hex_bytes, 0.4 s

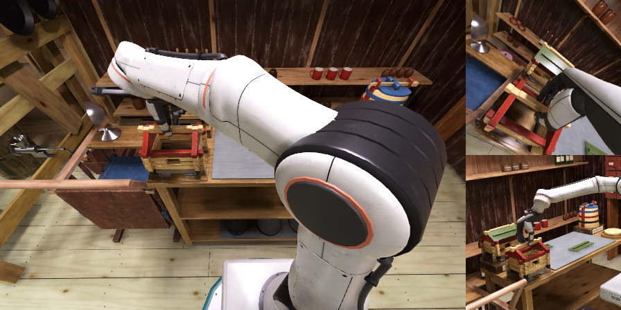R -216 430 522, 0 100 1, -2 -1 100, 27, tips 21 42 177, 34 90 178, 9 91 178, -14 57 91, -31 56 83. Base. Camera 634, 0 74 67, 100 0 0

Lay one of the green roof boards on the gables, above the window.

7F97F6712800800800CD58008008008008008008008008008017FE810800800800800800800
